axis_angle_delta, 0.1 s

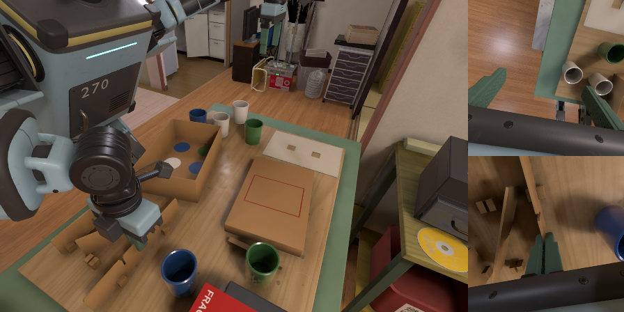R 510 -327 58, 0 0 -100, 100 -1 0, 1. L 507 339 266, 0 0 -100, 0 -100 0, 110. Base. Camera 763 -464 477, -32 70 -64, 90 44 4

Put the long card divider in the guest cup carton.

right position: 0.0 0.0 2.6; rotation: 0.14 -0.97 -0.21 0.1; gripper: 0.0
left position: 0.0 0.0 0.0
base: 0.0 0.0 0.0
